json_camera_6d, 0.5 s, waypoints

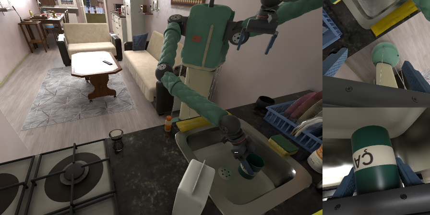R 404 256 669, 50 86 1, 68 -40 61, 72. L 428 -273 716, -5 81 58, -92 -27 30, 110. Camera 1486, 5 -81 -58
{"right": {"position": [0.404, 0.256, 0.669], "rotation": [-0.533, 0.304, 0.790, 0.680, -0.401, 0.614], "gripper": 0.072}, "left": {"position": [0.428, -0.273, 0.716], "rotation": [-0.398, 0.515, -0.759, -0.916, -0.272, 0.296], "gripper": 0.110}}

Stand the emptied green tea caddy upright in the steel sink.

{"right": {"position": [0.411, 0.322, 0.715], "rotation": [-0.512, 0.346, 0.787, 0.682, -0.393, 0.616], "gripper": 0.062}, "left": {"position": [0.428, -0.273, 0.716], "rotation": [-0.398, 0.514, -0.760, -0.916, -0.271, 0.296], "gripper": 0.110}}
